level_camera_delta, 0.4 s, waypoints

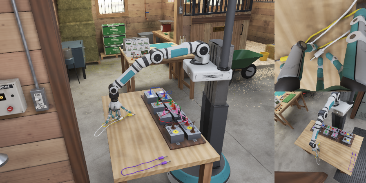R -218 886 1438, 0 100 0, -62 0 79, 36, tips 0 -26 146, 111 -36 131, 15 21 147, -15 21 147, -112 -36 130. Base. Camera 891, -2 42 91, 100 5 0

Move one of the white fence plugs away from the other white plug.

R503502503500500500499t500500500i502499498m500500500r500500499l498499498 B500500500
